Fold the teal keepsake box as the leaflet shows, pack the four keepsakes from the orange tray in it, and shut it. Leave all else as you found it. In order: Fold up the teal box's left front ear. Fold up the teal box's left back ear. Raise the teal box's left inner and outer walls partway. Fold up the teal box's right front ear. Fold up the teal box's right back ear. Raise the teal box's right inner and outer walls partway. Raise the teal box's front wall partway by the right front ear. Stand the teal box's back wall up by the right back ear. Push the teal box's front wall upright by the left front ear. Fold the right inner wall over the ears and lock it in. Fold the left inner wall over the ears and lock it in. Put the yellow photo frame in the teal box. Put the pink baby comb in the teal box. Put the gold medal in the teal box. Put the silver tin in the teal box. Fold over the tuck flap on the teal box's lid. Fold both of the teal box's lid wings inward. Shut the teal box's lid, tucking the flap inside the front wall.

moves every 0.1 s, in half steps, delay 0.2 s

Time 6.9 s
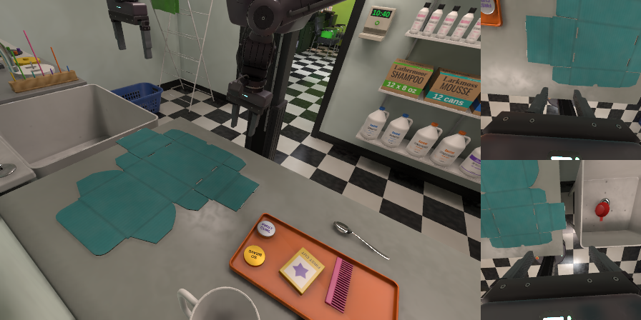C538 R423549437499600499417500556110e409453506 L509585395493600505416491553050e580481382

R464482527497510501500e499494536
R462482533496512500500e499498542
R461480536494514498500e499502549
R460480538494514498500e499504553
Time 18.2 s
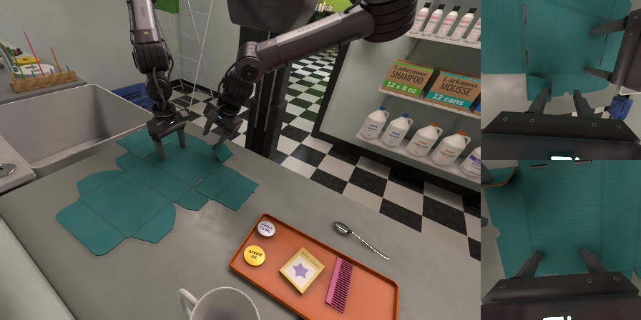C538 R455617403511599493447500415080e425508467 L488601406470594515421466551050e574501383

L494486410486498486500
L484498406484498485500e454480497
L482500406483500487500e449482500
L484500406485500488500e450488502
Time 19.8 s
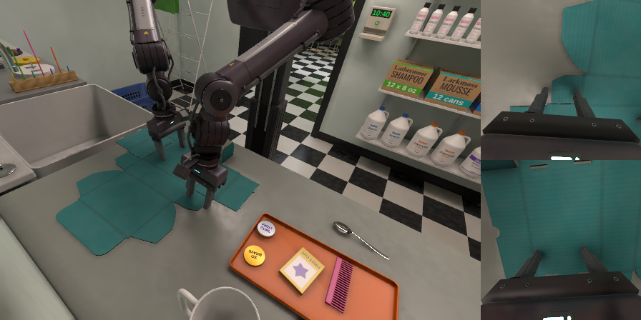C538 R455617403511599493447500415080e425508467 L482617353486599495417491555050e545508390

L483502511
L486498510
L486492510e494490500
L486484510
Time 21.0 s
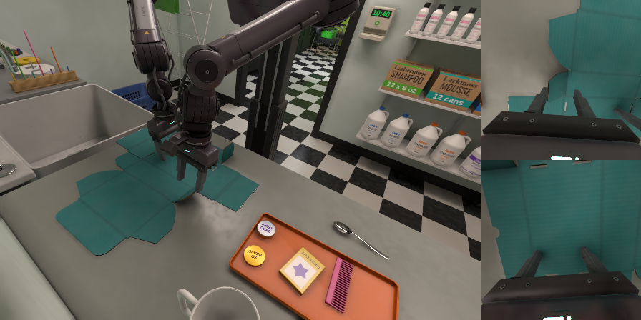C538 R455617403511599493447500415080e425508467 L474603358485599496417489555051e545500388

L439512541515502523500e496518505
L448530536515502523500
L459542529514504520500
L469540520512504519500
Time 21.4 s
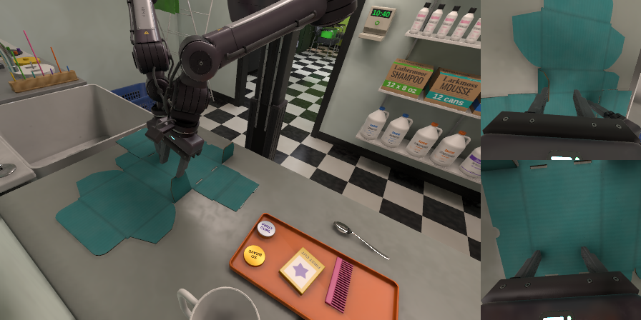C538 R455617403511599493447500415080e425508467 L461603367469595507421471554050e544503389

L479536516511502517500
L488528508507500511500
L494520504
L497510501
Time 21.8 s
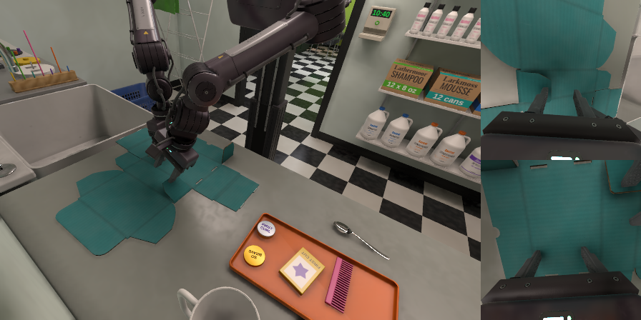C538 R455617403511599493447500415080e425508467 L456611370459590514426458553050e543510392

hold
hold
L518466487497500490510
L542430475494500481500
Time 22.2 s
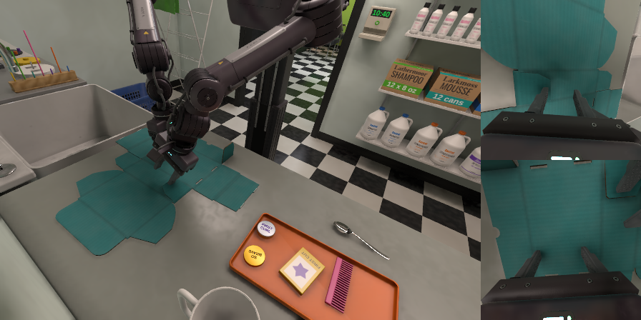C538 R455617403511599493447500415080e425508467 L456612371459590514426458553050e542511392

L563426470495498479500
L577444478496498477500e535444477
L589466485494498476500e540456479
L599488493494500476500e547470484
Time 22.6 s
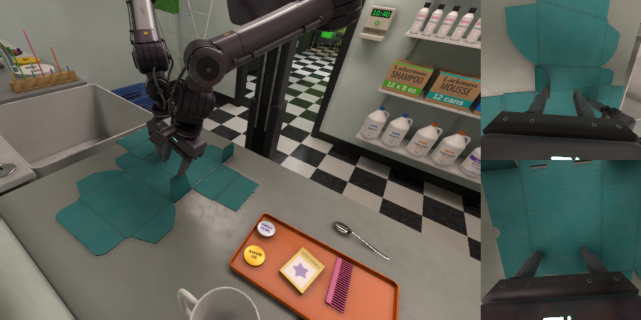C538 R455617403511599493447500415080e425508467 L469598366473596510421472554060e550499386

L604500497496500477500e548482486
L602500496495498479500e547478490
L601504498497500486500
L598506496498500493500
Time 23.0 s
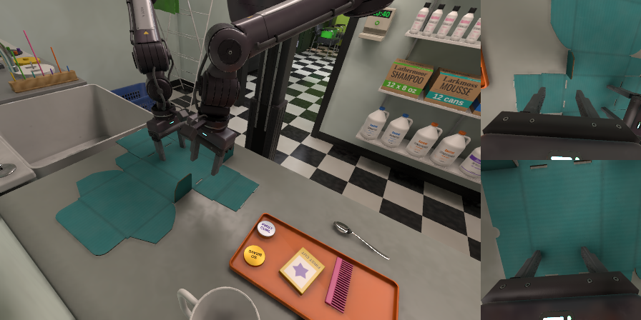C538 R455617403511599493447500415080e425508467 L491596365489599506417488554060e561493383

L589530497
L570554495501500498500
L539578493
L511590493e474542505
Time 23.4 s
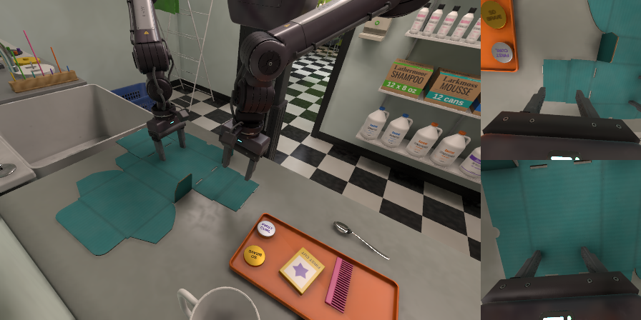C538 R455617403511599493447500415080e425508467 L511602364492600505416491554060e575494382

L499570497
L496538500
L490516505
L485506511
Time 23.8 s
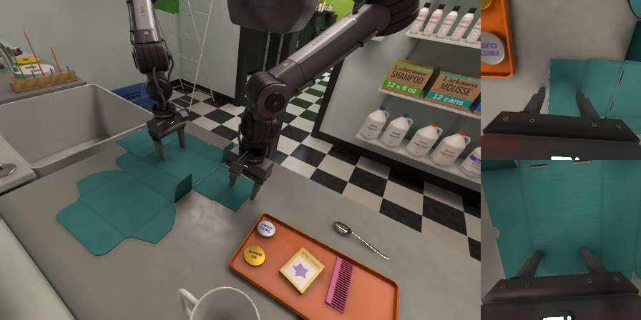C538 R455617403511599493447500415080e425508467 L512617363492600505416491554060e571502383

L477504515
L474504518
hold
L481502512
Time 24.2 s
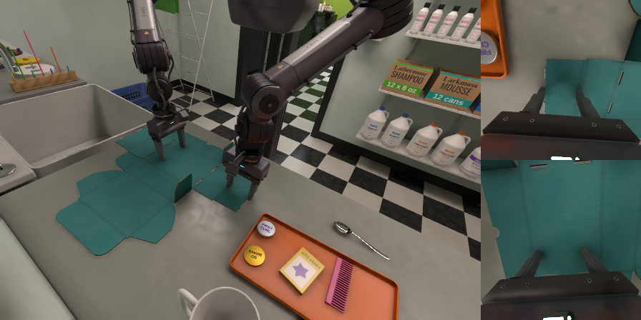C538 R455617403511599493447500415080e425508467 L510617365494600504416493554062e569502384

L482498513
L483492511504502506500
L483480511510502514500
L481468510517500523500
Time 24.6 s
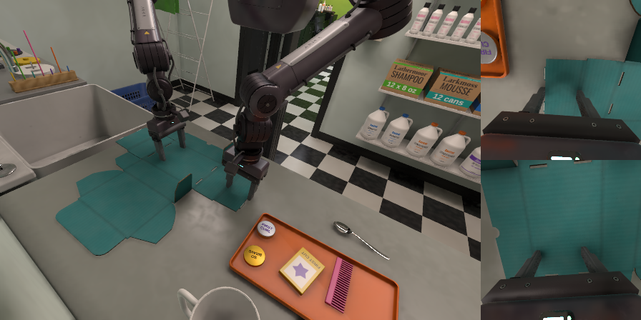C538 R455617403510599493447500415080e425508467 L510617365494600504416493554062e569502384

L481456512521500529500
L478446513521502534500
L475436516521502534500e554482504
L469430520520500531500e545480504
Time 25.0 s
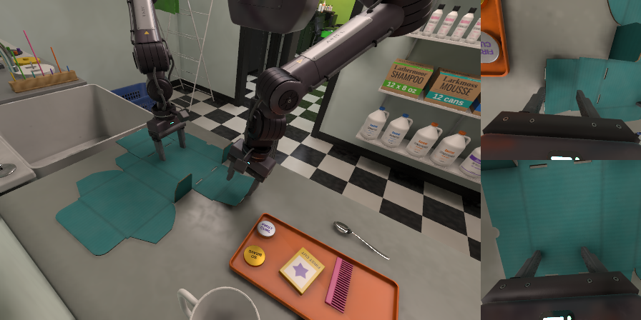C538 R455617403511599493447500415080e425508467 L510608365476596515419472552061e580500384

L461432524516500525500
L456440526512500519500
L453454529507500509500
L449466532502500501500
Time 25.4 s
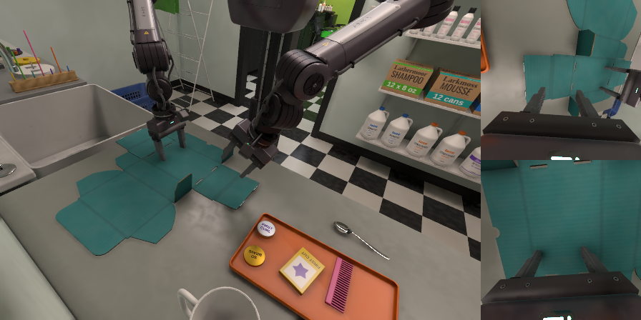C538 R455617403511599493447500415080e425508467 L502594370459588526426452547060e588496384

L444476534496500494500
L443486536493500489500
L441492537493500489500e443494493
L447496533495500492500e445494494
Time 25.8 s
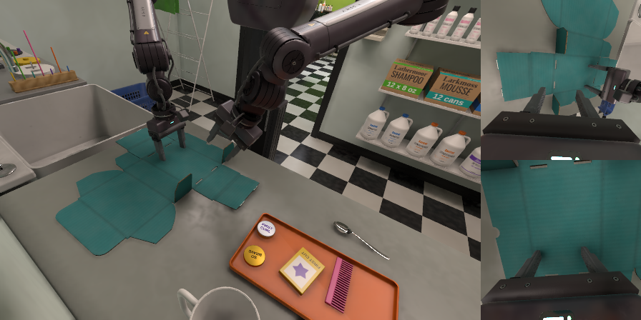C538 R455617403511599493447500415080e425508467 L491588377462589524425455548060e581495383

L467500520
L489500507
hold
hold
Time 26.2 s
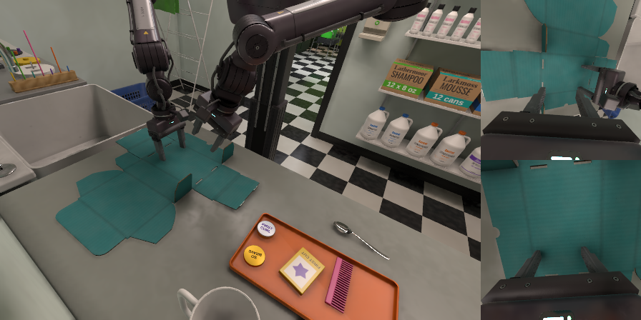C538 R455617403511599493447500415080e425508467 L483588382466591522423459549060e574495382

hold
hold
L498502499
L498504499
hold
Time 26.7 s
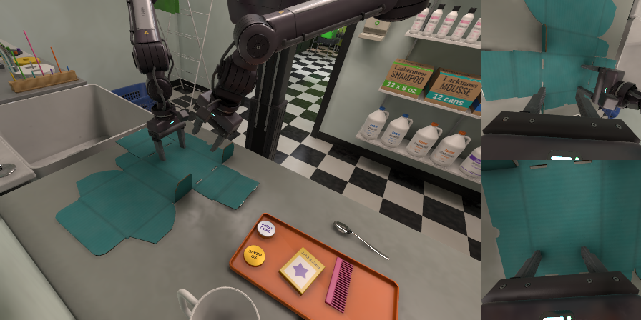C538 R455617403511599493447500415080e425508467 L483588382465591522423459549060e574495382

hold
hold
L525492484493500489500
L551490468486500480500
L565506458485500477500
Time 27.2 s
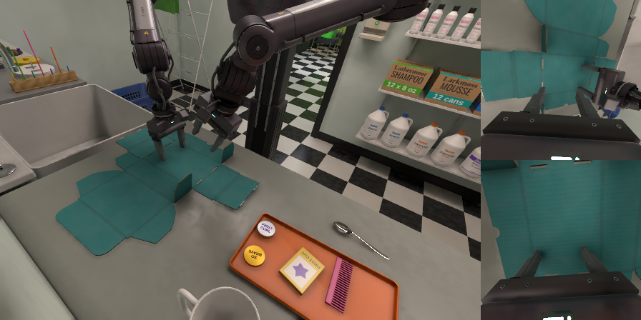C538 R455617403511599493447500415080e425508467 L484588382467592522423460549060e574494382

L575528454486500475500e499486497
Re508510497 L579538451484500475500
L574542451485500477500
L561556459490500486500
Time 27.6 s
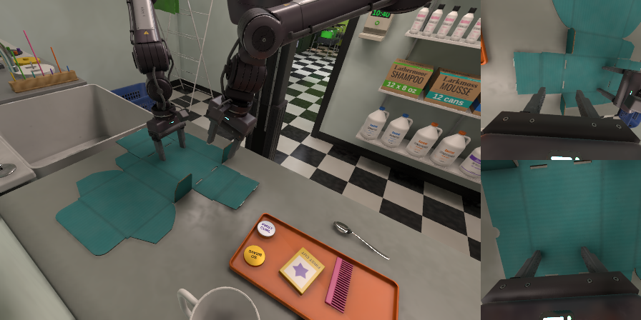C538 R455617403511599493447500415080e425508466 L499591372483598510417480553060e575490382

L546576468
L525590480
L506590489
L499568497
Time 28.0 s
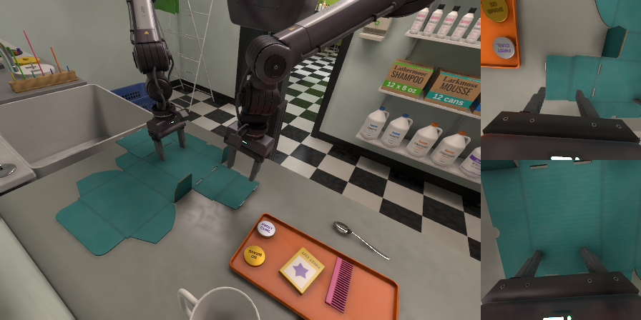C538 R455617403511599493447500415080e425508466 L512605364492600505416491554060e575497382

L495540502
L489516507
L483506511
L475506516
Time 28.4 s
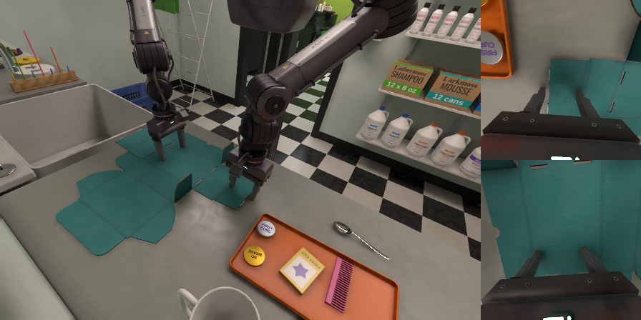C538 R455617403511599493447500415080e425508466 L512617364493600505416491554060e571502384

L471506519e478502500
L477504515e483500500
Le496504500
L483500511
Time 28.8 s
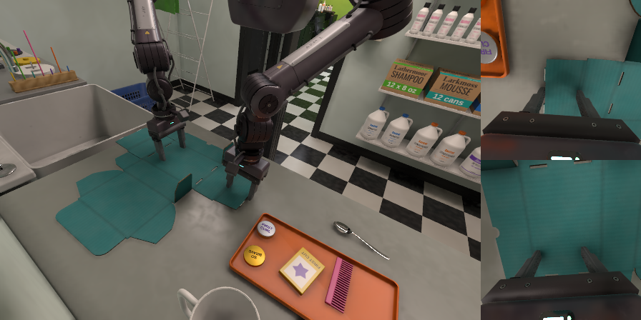C538 R455617403511599493447500415080e425507466 L510617365494600503416493553062e568502384

L483494511506502507500
L483482511510502514500
L483470511515502523500
L483458511520500531500
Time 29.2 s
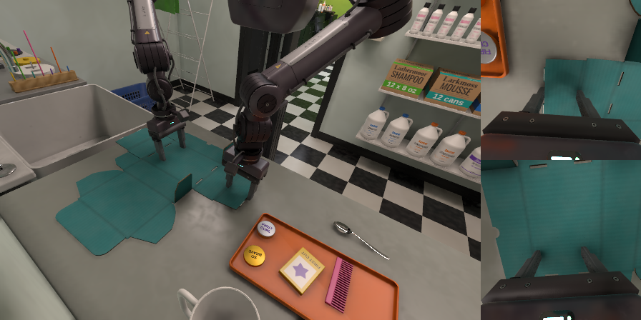C538 R455617403511599493447500415080e425508466 L510617365493600505416492554062e570501383

L481446512521500534500
L477436515520502531500
L473432515519502529500
L467434520517500523500
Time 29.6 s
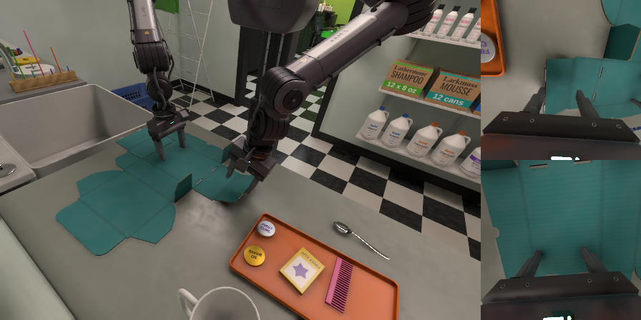C538 R455617403511599493447500415080e425508466 L508607366473595518420468551060e583499384

L462440522513500518500e516484502
L455452528505500508500e497484497
L447466533500500500500e479490494
L441480537496500494500e462496492
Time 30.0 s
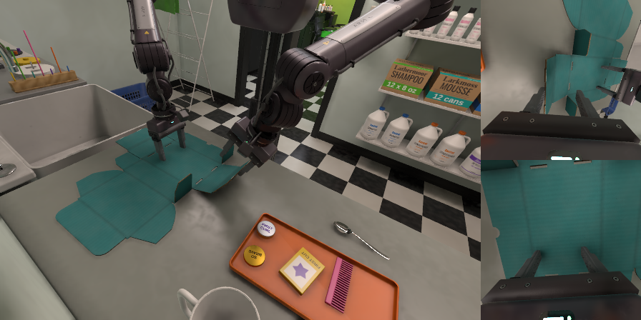C538 R455617403511599493447500415080e425507466 L501593370459587527427451547060e587495384

L441488537493500491500e450498490
L441494537493500491500e447498493
L447496533497500492500
L467498520
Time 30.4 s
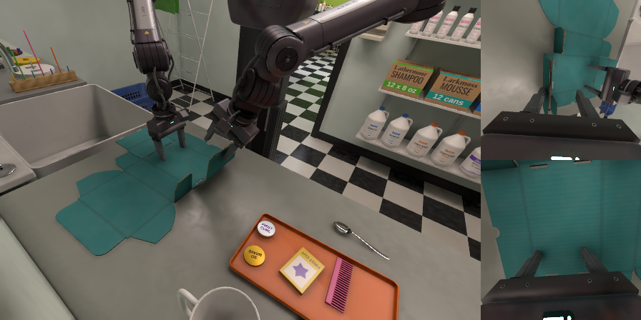C538 R455617403511599493447500415080e425508466 L489589378463590523425456549060e578494382

hold
L500502500500500500500
hold
hold
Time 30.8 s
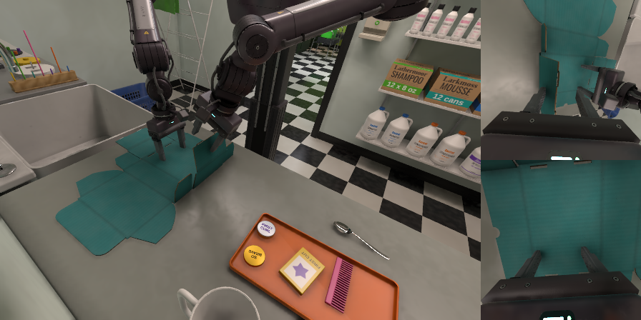C538 R455617403511599493447500415080e425508466 L483588382465591522423459549060e574494382

hold
L506462496498504499520
L511428493496512500500
L503430497491530501500
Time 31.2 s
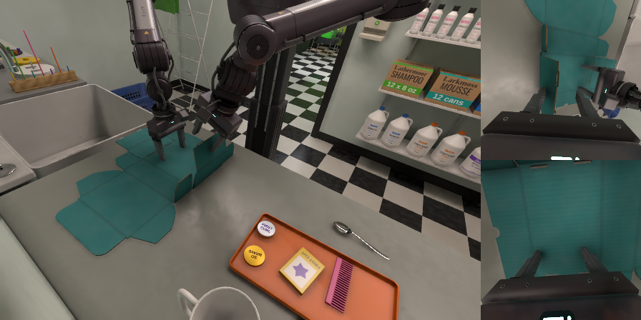C538 R455617403511599493447500415080e425508466 L484585382466591522424459550060e575493382

L493454506487546501500
L480488518482554502500e457470501
L471514525482556502500
L470530527482556502500
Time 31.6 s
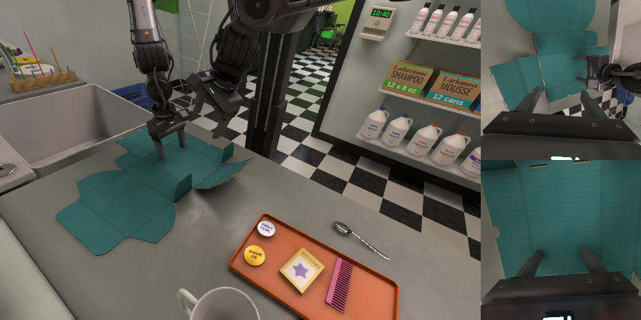C538 R455617403511599493447500415080e425508466 L483575383472593523444465575080e572485382

R500520504500502500470 L474538524482554502500
R495486507500508500500 L480542520482554502500
R492450510501518498500 L485544516482556502500
R492432516501538496500 L493546512482556502500e450502509
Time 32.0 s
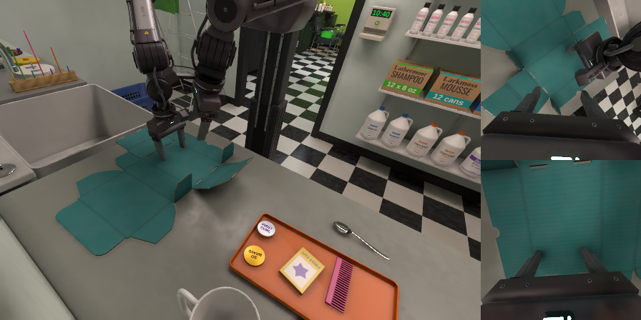C538 R455616404511599493445500417080e424507467 L477583388480596520482476595080e559485383

R491442529505554498500 L500546511481554504500e456500509
R490458539507560498500 L503546510481554504500e456504509
R487470544507560498500 L502550505481554504500
R486482548508560497500 L500556500482552502500
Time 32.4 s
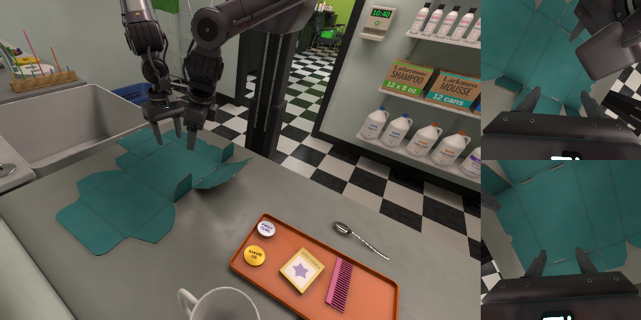C538 R452604409510599492418503442050e416503475 L476593390486598515524489596080e550485384

R485490550508562497500e479504537 L501562498484546503500
R483492551507562498500e481504538 L500574500490528503500
R485492552507560498500e482504542 L503586503e479570516
R488496555508560497500e484506543 L505562504e491560512
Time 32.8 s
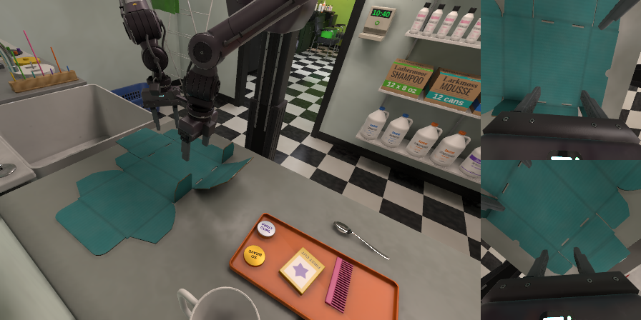C538 R448601419508599493401507486050e410504485 L476608390488599508554499584080e543491387

R488502553507560498500e486508542 L504530501
R490514548507562498500e491514535 L502514501
R494528543505558498500e498522529 L504516501
R501556532505542498500e505530515 L504522501
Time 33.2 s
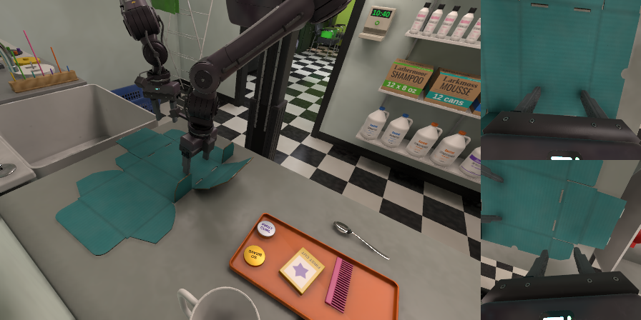C538 R445601431507600495406508533050e407506495 L476617390488599508554500584080e542499389

R504574517503524499500e513534499 L504528501
R504554506502510501500
hold
hold
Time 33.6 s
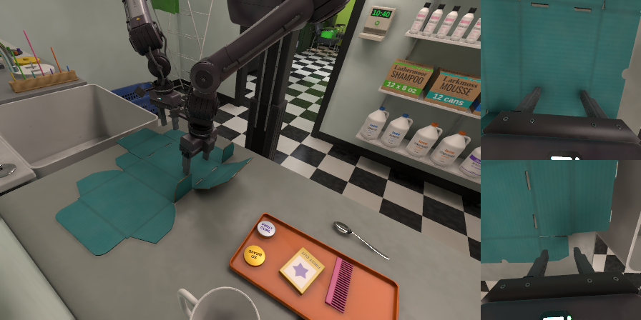C538 R445614436507600496416508553050e409512497 L476617390488599508554500584080e541499390

hold
hold
L504528501500500500500
R499500497
R498500495
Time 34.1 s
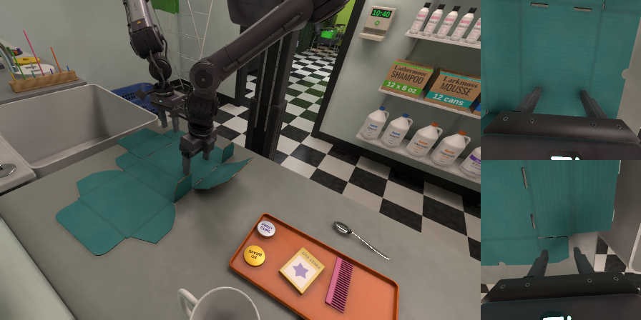C538 R445614436507600496416508553050e409512497 L476617390488599508554500584080e540499390

R498500493
R500500496
hold
hold
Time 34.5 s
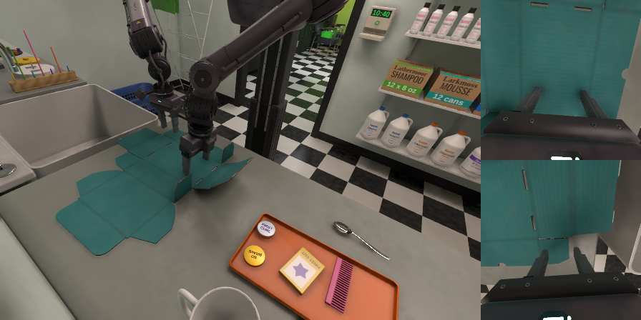C538 R445614435507600495416508553050e409512496 L476617390488599507554500584080e540499390

R500508500501502498500
R500516500
R503518499
R503516499498502499500
R506510496
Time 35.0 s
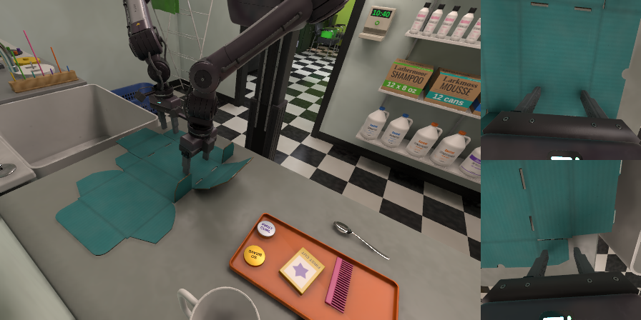C538 R445616435507600496416509554050e409513496 L476617390488599507554500584080e540499390

R512504492500500500500
R518504487
R521502484
R518498487
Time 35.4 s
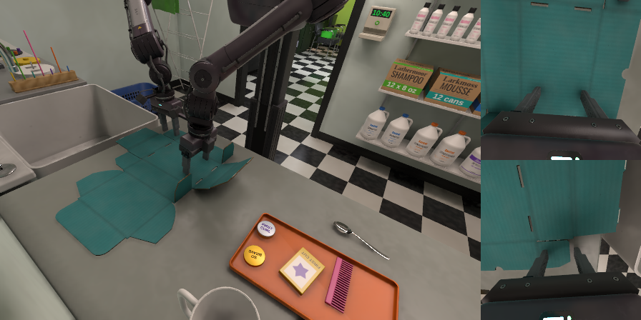C538 R446617435507600496416508554051e410514495 L476617390489599507554500584080e540499390

R512494492
R512484492
R512476492
R515470489
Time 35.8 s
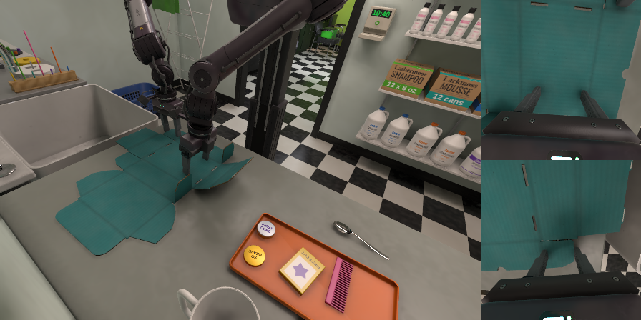C538 R447617434506600496416507554051e410514494 L476617390489599507554500584080e540499390

R520466486
R529460481
R538458474498500495500e501486479
R551462466492500486500
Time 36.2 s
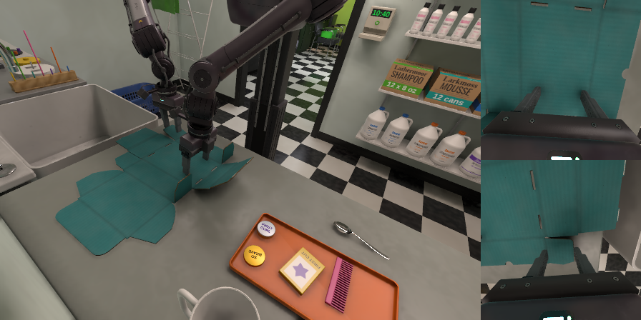C538 R449610433506600496416507554051e410512493 L476617390489599507554500584080e540499390

R561470459486500480500
R566490456483500477500
R563510458484498475500
R552532464486498475500
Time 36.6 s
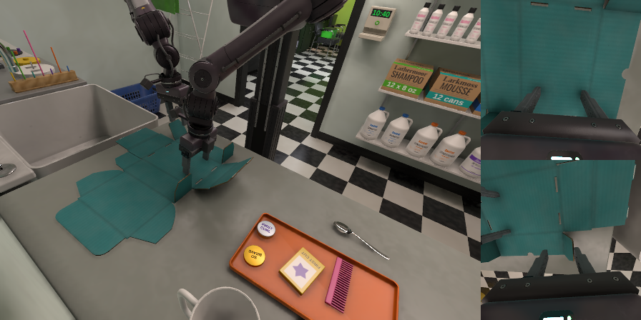C538 R459600427515598490418518554050e410511491 L476617390488599507554500584080e540499390

R541544471486500480500
R532540478486500482500
R520536486489500485500e505518510
R512528492493500489500
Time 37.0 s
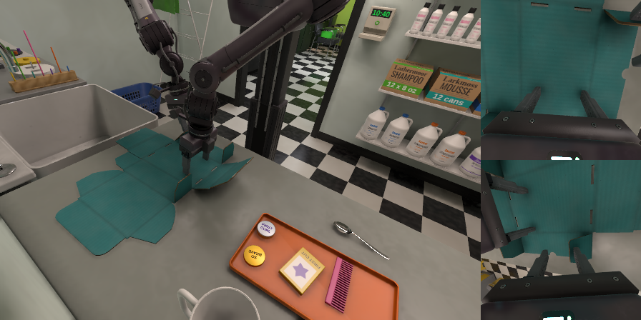C538 R470607419530593481421536551050e413518493 L476617390488599508554500584080e540499390

R507518494
R503510497
R497498501
R483468511503502508500
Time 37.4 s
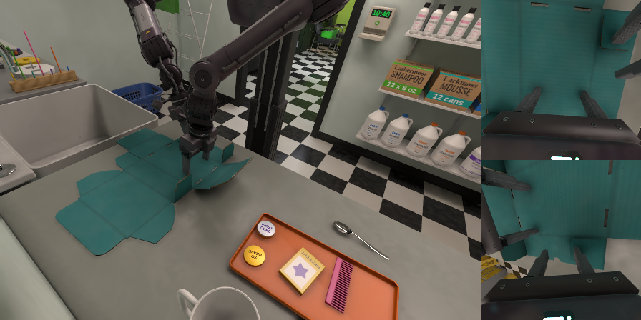C538 R472612418536590477424543549050e413519493 L476617390488599507554500584080e540499390

R463438518504502517500
R448430512506500519500
R436440499506500519500
R426464476506502519500
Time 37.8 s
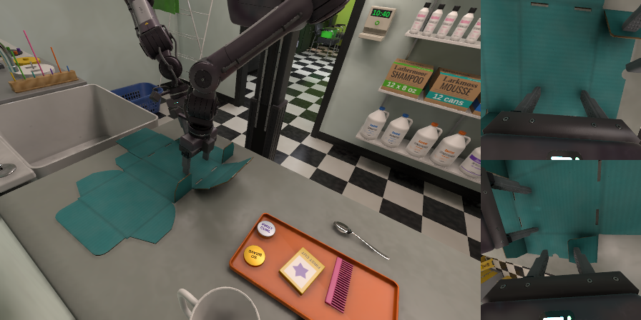C538 R467603421528593478421536550050e409513495 L476617390488599508554500584080e540499390

R422486458506502519500e503472463
R421498449507500520500
R419500448507500520500
R421500449506502517500
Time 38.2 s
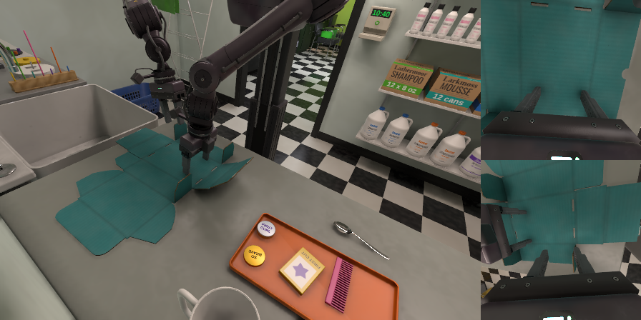C538 R450596415514597482417522552050e410507489 L476617390488599507554500584080e540499390

R421500449503502514500
R421502449501500509500
R423508449500500504500
R433530455
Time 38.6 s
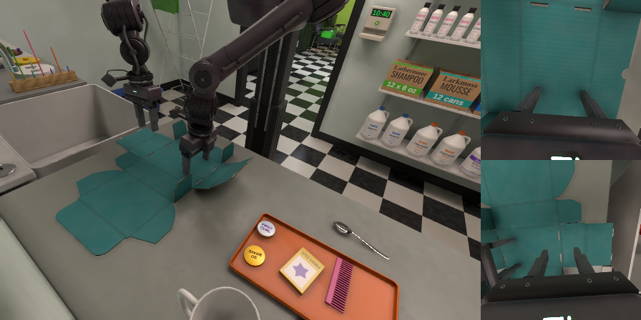C538 R433596403503599486416510553050e413505480 L476617390488599508554500584080e540499390

R449556466e533514459
R471578480
R486584491
R496568499
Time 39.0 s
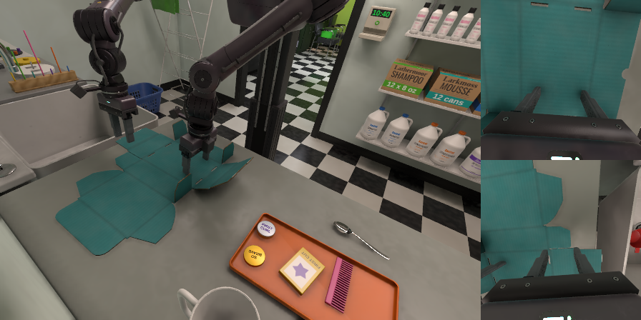C538 R419605395502599486416509553050e420508471 L476617390488599507554500584080e540499390

R502540501
R508518497
R514508490
R518504487
